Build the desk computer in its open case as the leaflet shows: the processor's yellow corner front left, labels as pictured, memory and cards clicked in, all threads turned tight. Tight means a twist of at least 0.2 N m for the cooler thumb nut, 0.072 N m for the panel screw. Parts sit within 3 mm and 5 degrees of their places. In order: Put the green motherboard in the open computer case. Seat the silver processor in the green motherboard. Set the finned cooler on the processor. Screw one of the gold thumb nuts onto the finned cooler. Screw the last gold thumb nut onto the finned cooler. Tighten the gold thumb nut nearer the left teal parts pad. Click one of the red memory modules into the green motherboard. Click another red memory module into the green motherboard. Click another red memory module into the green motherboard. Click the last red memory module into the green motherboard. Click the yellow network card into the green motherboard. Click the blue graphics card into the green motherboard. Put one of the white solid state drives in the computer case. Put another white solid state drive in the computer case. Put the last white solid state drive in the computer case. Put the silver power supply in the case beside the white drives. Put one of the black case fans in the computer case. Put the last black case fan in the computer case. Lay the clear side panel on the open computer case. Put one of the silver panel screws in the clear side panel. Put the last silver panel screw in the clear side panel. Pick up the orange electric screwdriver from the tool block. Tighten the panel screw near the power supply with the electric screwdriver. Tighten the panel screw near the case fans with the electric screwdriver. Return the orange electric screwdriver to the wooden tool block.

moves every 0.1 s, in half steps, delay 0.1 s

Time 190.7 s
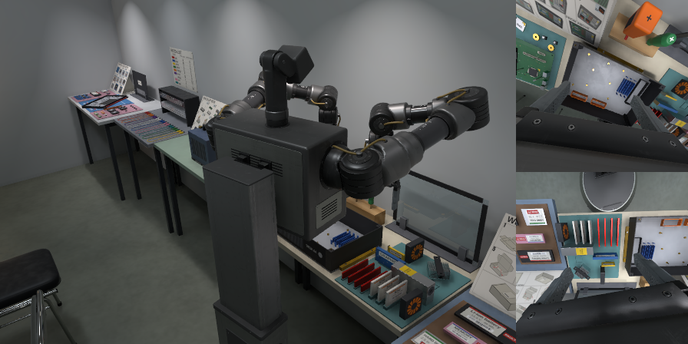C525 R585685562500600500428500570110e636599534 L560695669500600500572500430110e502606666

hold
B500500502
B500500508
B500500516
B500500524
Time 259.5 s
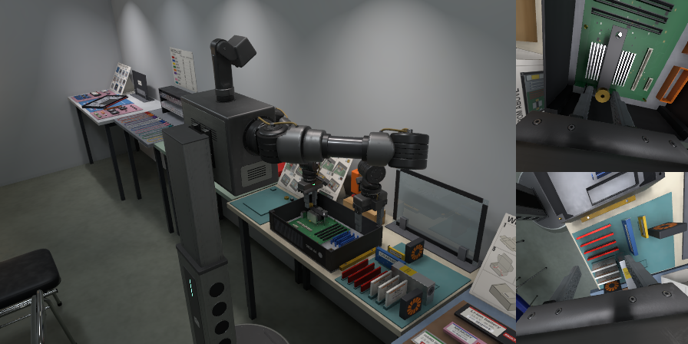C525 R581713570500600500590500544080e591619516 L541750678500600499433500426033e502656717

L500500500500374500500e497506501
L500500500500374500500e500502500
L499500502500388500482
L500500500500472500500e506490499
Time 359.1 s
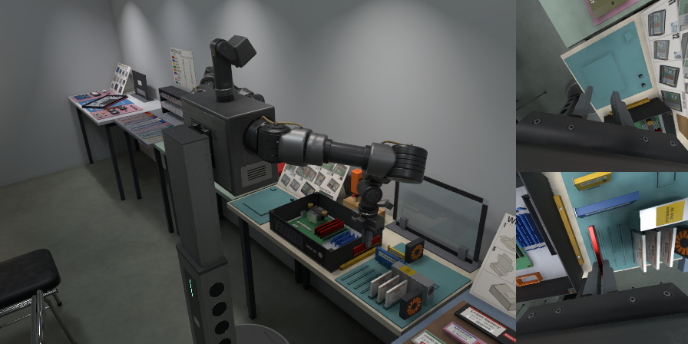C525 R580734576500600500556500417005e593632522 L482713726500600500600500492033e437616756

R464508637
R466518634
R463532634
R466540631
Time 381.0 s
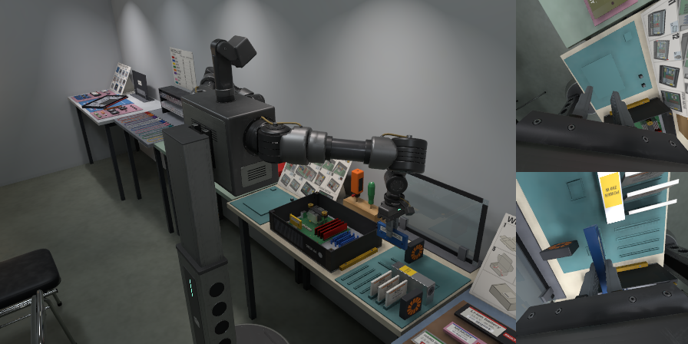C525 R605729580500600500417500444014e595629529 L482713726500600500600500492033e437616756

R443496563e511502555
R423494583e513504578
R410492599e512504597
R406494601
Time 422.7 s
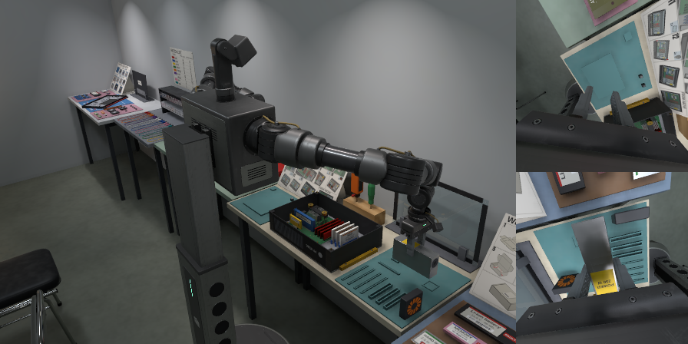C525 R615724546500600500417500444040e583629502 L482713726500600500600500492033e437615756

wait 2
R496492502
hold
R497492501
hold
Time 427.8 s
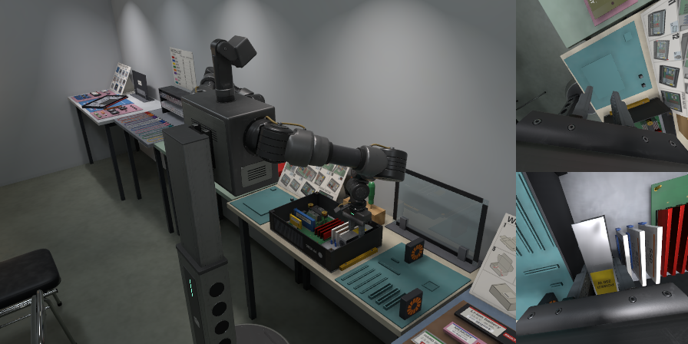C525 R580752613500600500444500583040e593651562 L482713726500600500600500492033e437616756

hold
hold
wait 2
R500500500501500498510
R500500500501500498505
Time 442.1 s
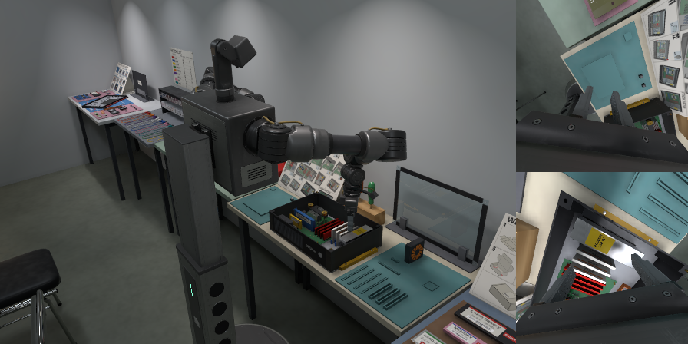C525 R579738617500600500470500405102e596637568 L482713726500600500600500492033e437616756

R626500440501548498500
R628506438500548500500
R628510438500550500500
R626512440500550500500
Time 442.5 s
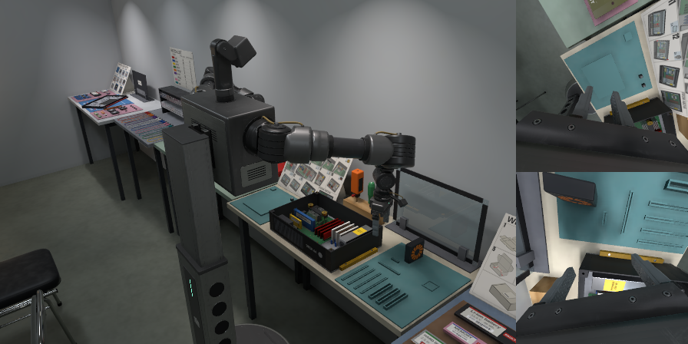C525 R605738605500600500439500421102e597636554 L482713726500600500600500492033e437616756

R618512446499544497500
R587514460499532497500e498510513
R554514476499520497500
R523508491498510499500
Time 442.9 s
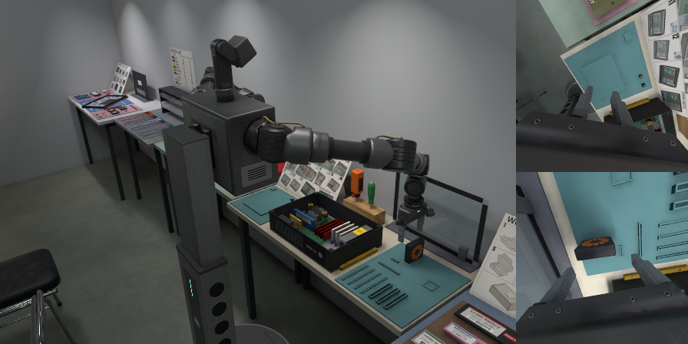C525 R629741594500600500418500443102e597639553 L482713726500600500600500492033e437616756

hold
hold
hold
hold
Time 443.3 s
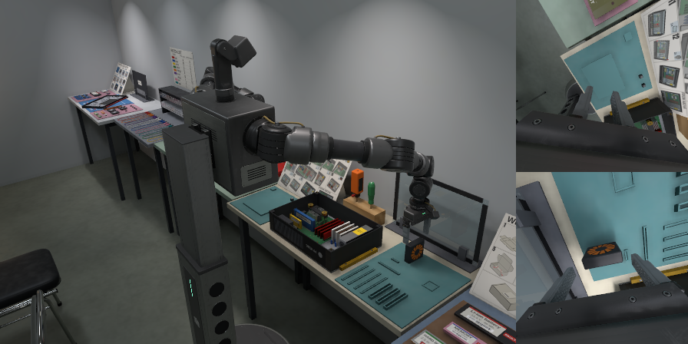C525 R632742593500600499415500447102e596640555 L482713726500600500600500492033e437616756

hold
R500500500
R500502500
hold
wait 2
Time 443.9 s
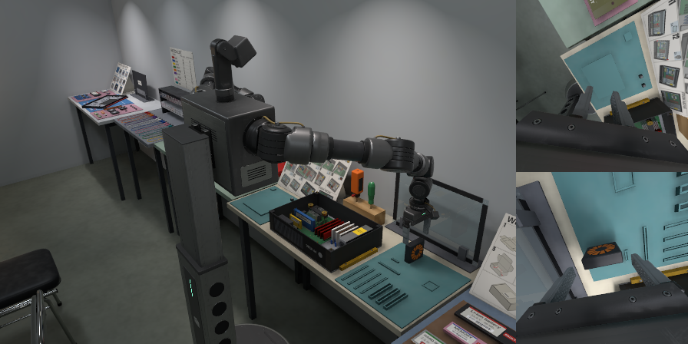C525 R632742593500600499415500447102e596640555 L482713726500600500600500492033e437616756

R500526500
R500550500503502499500
R498552499
R501536498500502500500
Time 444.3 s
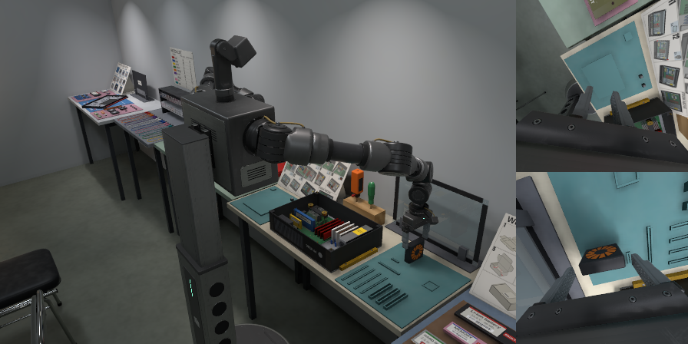C525 R631749592500600500415500447102e596644557 L482713726500600500600500492033e437616756

R500522500
R499514502
R500506500
hold
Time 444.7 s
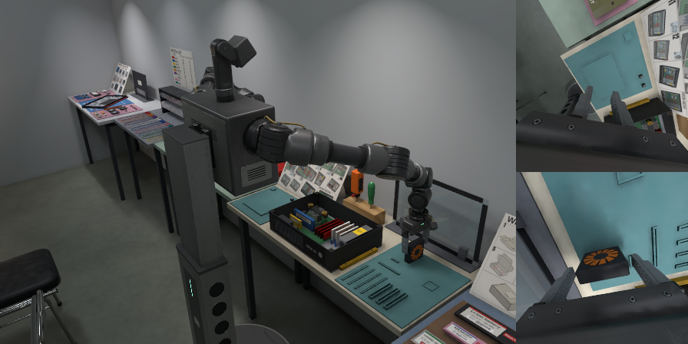C525 R632753593500600500415500448102e594648559 L482713726500600500600500492033e437616756

hold
R500500500500500500460
R500500500500500500460
R500500500500500500460
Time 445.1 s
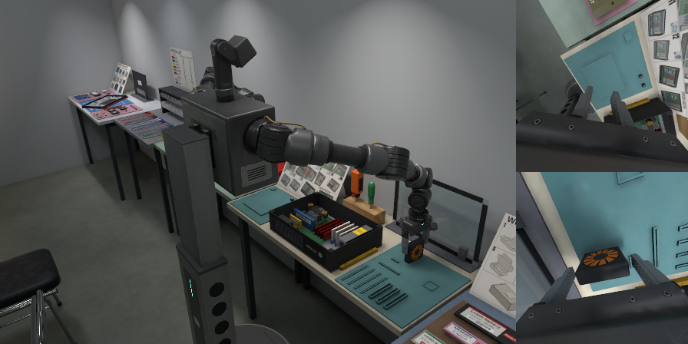C525 R632753593500600500415500448091e594648559 L482713726500600500600500492033e437616756

R500500500500500500460
R500498500500500500460
R500498500500500500490
R500500500501500498490
R500500500501500498490
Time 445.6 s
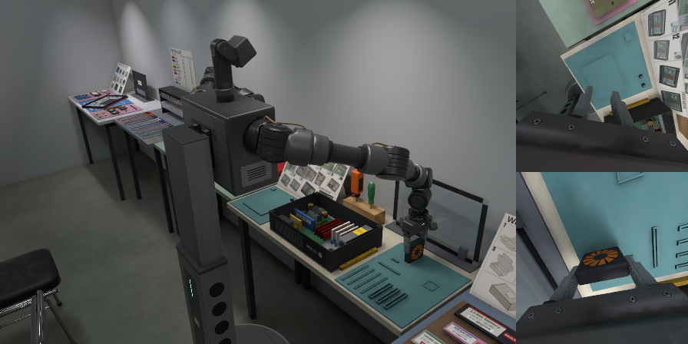C525 R632753593500600500415500448080e594648559 L482713726500600500600500492033e437616756

R498500499500500500500
hold
hold
hold
hold
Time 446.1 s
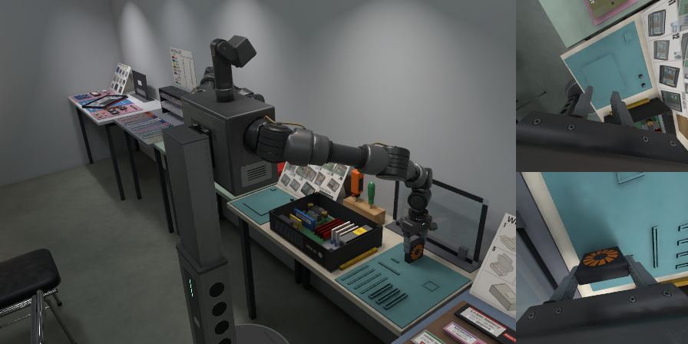C525 R632753593500600500415500448080e594648559 L482713726500600500600500492033e437616756

R500462500
R500426500
R501404498
R498406499
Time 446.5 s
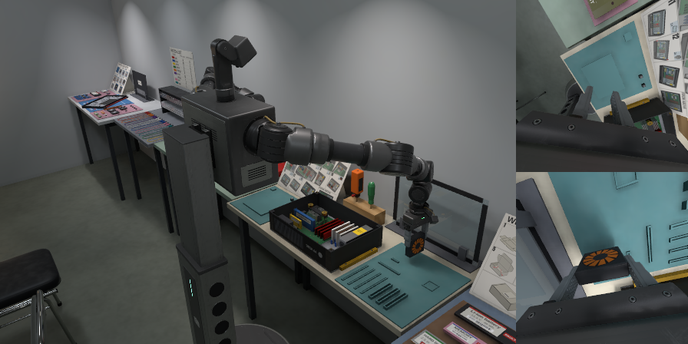C525 R632744592501600500415500448080e596643556 L482713726500600500600500492033e437616756

R500408500e510436478
R500414500
R500444500
R499478502
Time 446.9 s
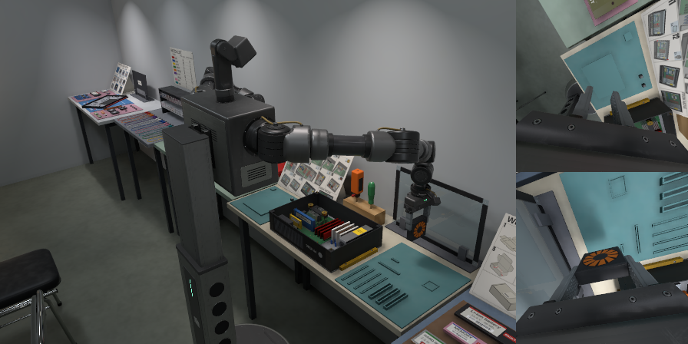C525 R632725593500600500415500448080e598629549 L482713726500600500600500492033e437616756

hold
hold
R481500507500492500500
R455498513500480500500
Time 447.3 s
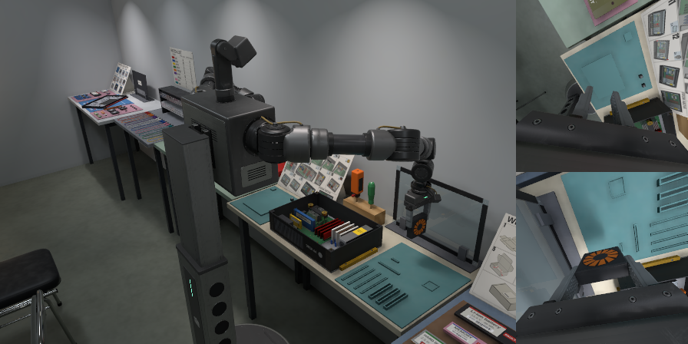C525 R631725593500600500415500448080e598629549 L482713726500600500600500492033e437616756

R418498525500464500500
R388498534500450500500
R371500542500442500500
R366498543501440503500e501496520
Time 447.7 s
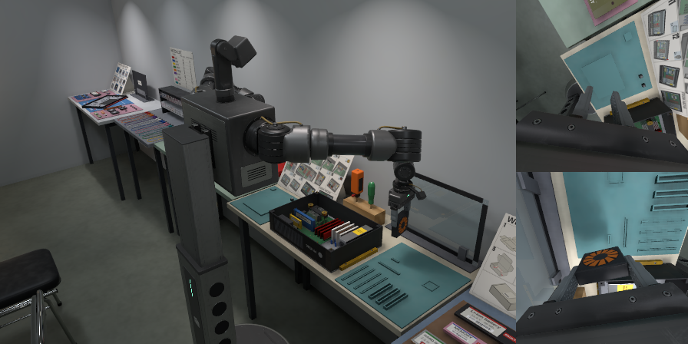C525 R610725599501600500436501423080e598628547 L482713726500600500600500492033e437616756

R366500543501442503500e502496537
R369500542499442502500
R370502540500442500500
R369498542502440501500
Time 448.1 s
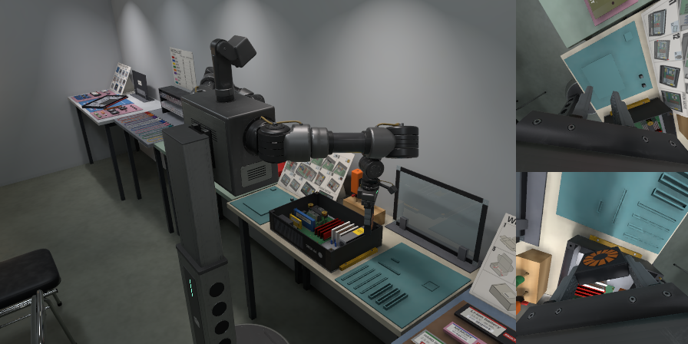C525 R584725608501600500473500404080e598628556 L482713726500600500600500492033e437616756

R365502540499440502500
R366504543499440502500
R366506543499440502500
R367504544500442500500e461504635
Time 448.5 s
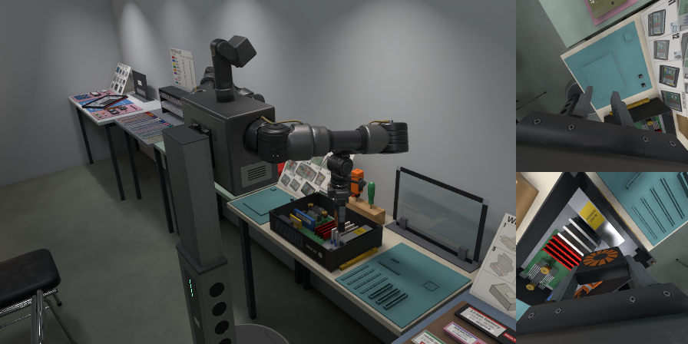C525 R560726615500600500510500401080e596631571 L482713726500600500600500492033e437616756

R369504542500442500500e446494646
R374508538500444500500e433502640
R402526528499456502500e442528598
R435548519502472501500e458548556
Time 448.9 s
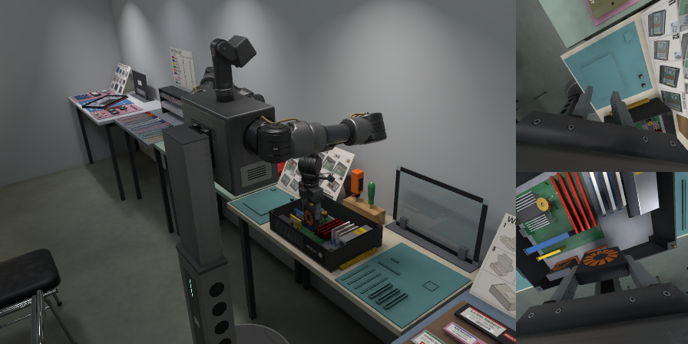C525 R534728623500600500548500412080e585632599 L482713726500600500600500492033e437616756

R471570507502488501500
R493578500
R501568498e494568479
R503546499500500500500e496550481
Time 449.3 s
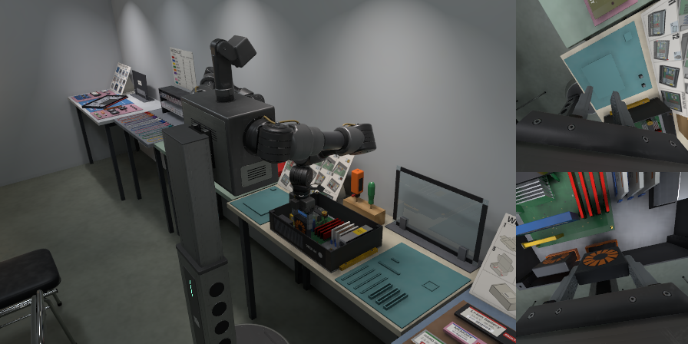C525 R528743624500600500556500417080e578648604 L482713726500600500600500492033e437616756

R500520500
R500506500
hold
hold
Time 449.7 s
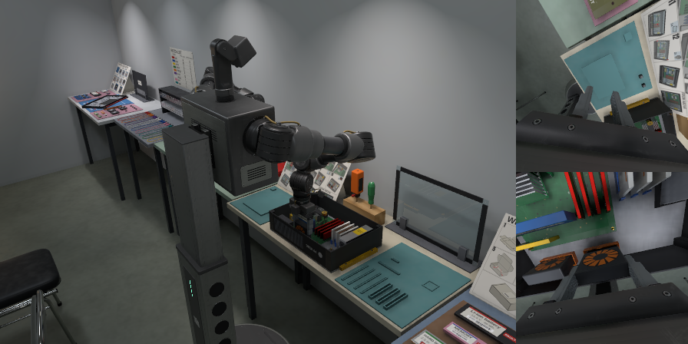C525 R528746625500600500556500417080e578651603 L482713726500600500600500492033e437616756

hold
hold
R498508499
R498516499
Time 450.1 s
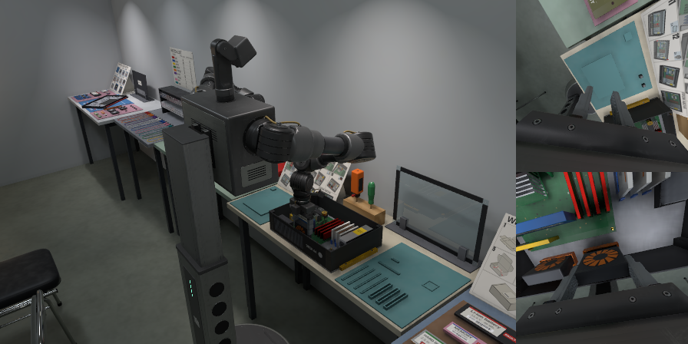C525 R528746625500600500556500417080e578651603 L482713726500600500600500492033e437616756

R498518499
R500516500
R500512500
R500508500
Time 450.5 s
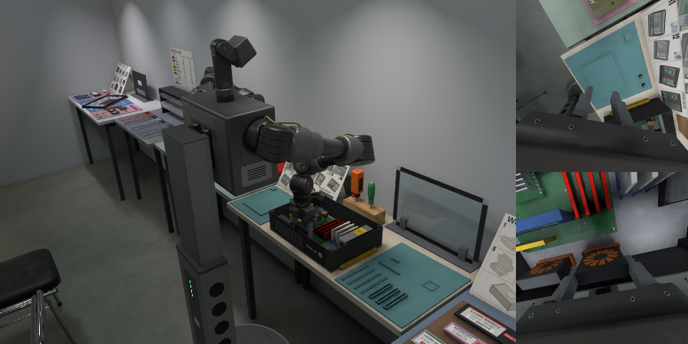C525 R528750624500600500556500417080e577654602 L482713726500600500600500492033e437616756

R500504500
hold
hold
R500508500
R500514500
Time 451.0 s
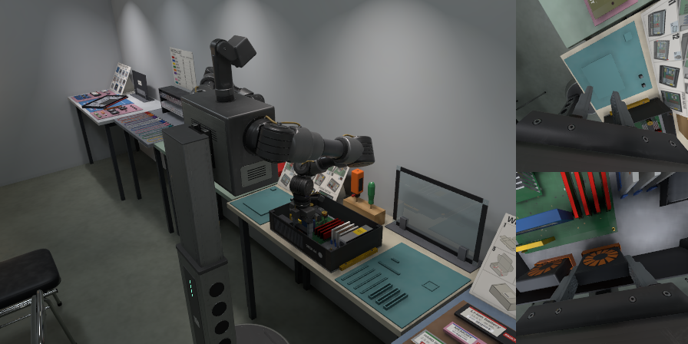C525 R528751624500600500556500417080e577654602 L482713726500600500600500492033e437616756

R500514500
R500510500
hold
hold
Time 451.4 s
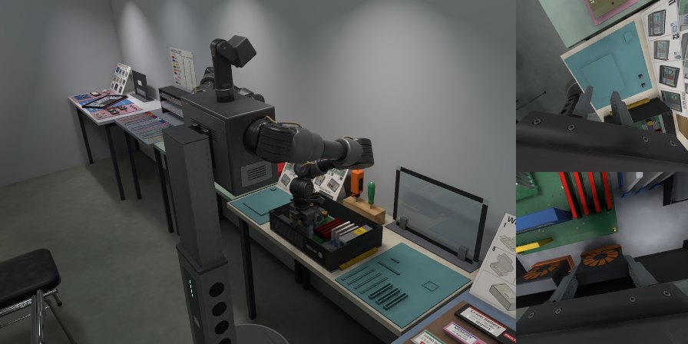C525 R528754625500600500556500417080e577656601 L482713726500600500600500492033e437616756

hold
R500500500500500500510
hold
hold
hold
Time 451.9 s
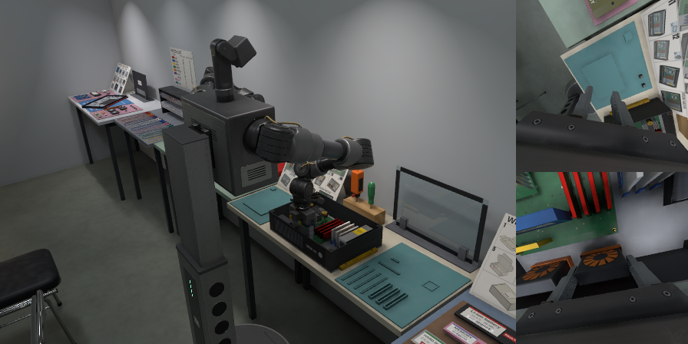C525 R528754625500600500556500417090e577656601 L482713726500600500600500492033e437616756

hold
hold
R501470498
R501440498
R500426500
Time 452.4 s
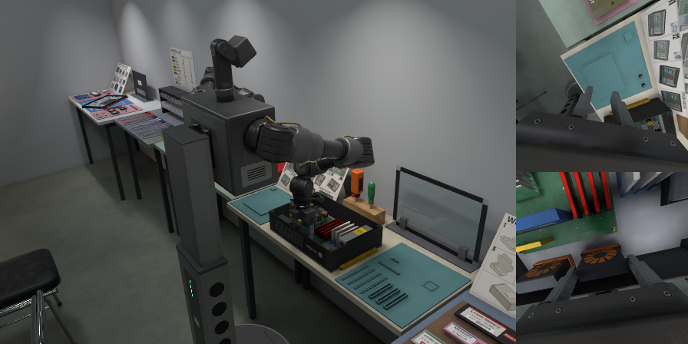C525 R528750624500600500556500417090e577655601 L482713726500600500600500492033e437616756

R498432499
R500454500
hold
R500498500
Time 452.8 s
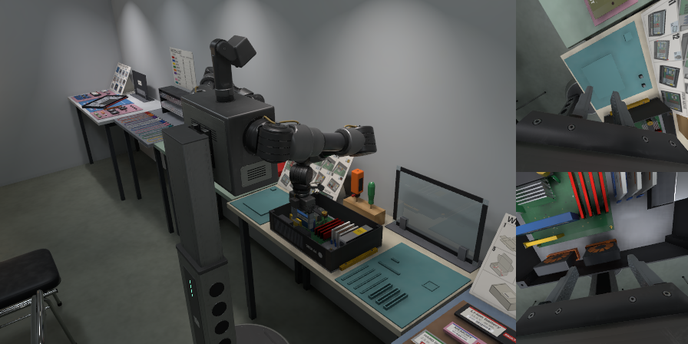C525 R528738624500600500556500417090e579645604 L482713726500600500600500492033e437616756

hold
hold
B500500498
B501500491
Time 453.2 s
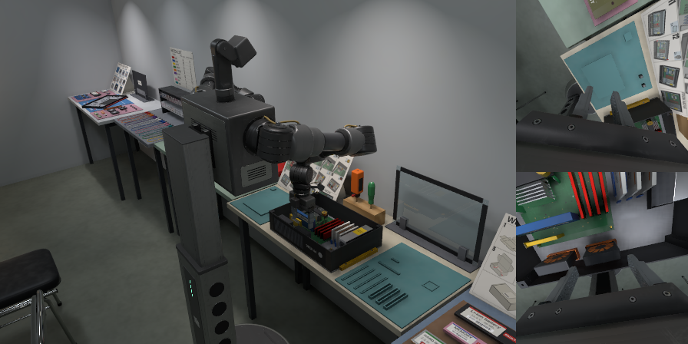C525 R528738624500600500555500417090e579645604 L482713726500600500600500492033e437616756

B502500481
B503500471
B504500462
R502500497 L504500498 B505500454
